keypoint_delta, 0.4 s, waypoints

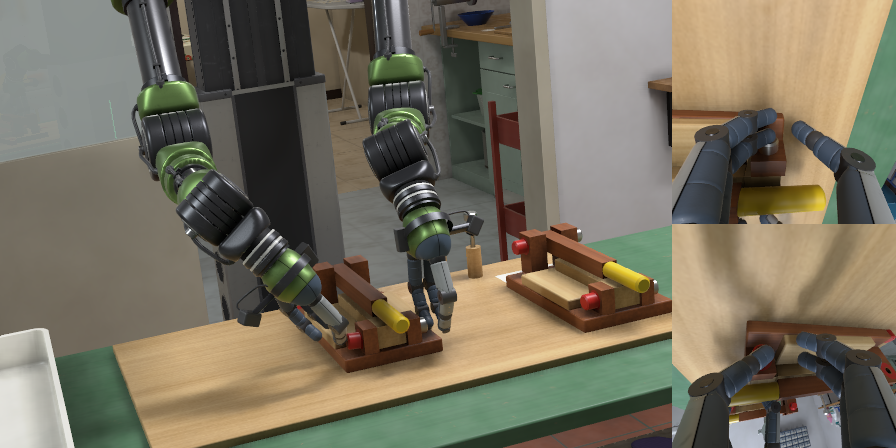R -70 522 1413, 35 84 42, -62 -13 77, 22, tips 0 -19 145, 12 21 146, -12 21 147. L 79 526 1429, 5 99 -9, 29 -10 -95, 15, tips 0 16 145, 12 -16 147, -12 -15 146. Base. Camera 586, -3 26 97, 99 12 0

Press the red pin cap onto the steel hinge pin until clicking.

R515502504524501479481494527t500467503i500500500m500500499 L485500496498499494495500502t500500500i500501499m500499500 B500500500
